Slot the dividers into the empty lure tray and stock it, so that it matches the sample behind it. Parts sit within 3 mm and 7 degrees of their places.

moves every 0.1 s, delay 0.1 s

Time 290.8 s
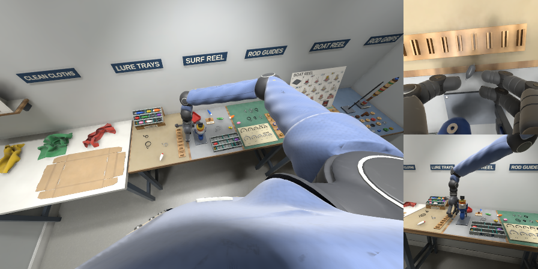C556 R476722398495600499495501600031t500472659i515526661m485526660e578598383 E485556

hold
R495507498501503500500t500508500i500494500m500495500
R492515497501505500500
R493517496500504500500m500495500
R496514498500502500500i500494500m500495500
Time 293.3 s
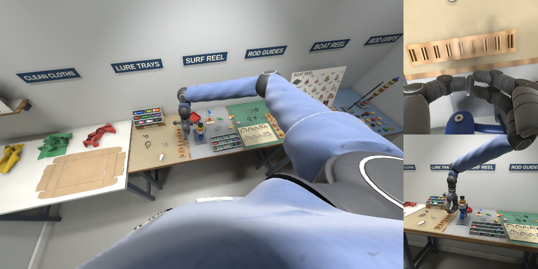C556 R473708397495600501499499600007t500483659i515512660m485513660e579591385 E485556

R499433499500498499500e505463510
R502434499499498499500m500493497e507474506
R511437499499497499500e514485501
R523442499499496499500e524476500
R540455497e536466498
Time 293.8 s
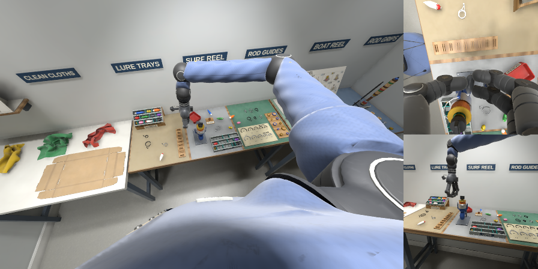C556 R479674397495600501494499600006t500483659i515512661m485513661e587576387 E485556

R553468495500498498500e547466493
R561483494500498498500e552460489
R562493494499498499500e552450486
R563498495499498499500e554455481
R563499495499498499500e554476476
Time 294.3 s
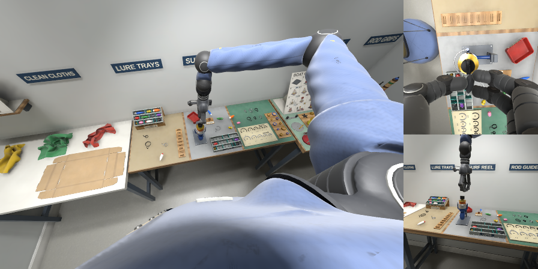C556 R510666395497600501490498599006t500483659i515512661m485513661e614553381 E485556

R564499494499498499500e556493471
R565498495500498499500e557496467
R564504495500497499500e552489467
R562509495500497499500e548491466
R552524495500498499500e537503471
